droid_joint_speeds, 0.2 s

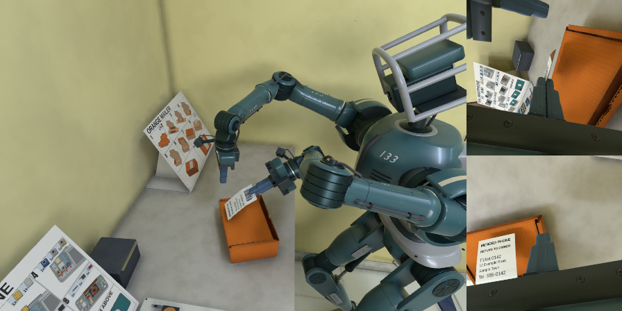R joints 113 25 -112 80 -71 79 45, 546 -127 147, 9 1 -100, 9 -100 0, 0. L joints 109 0 -108 115 -133 99 32, 454 -39 158, 87 9 -48, -48 -4 -88, 0. Torso joints 323. Base. Camera 559 673 742, -5 -85 -53, -100 7 -2

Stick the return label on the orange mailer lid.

[-0.10, -0.31, 0.07, -0.19, 0.11, 0.08, 0.08, 1.00, -0.16, -0.06, -0.19, -0.03, -0.18, -0.03, 0.14, 1.00, 0.000, 0.000, 0.000, 0.00]
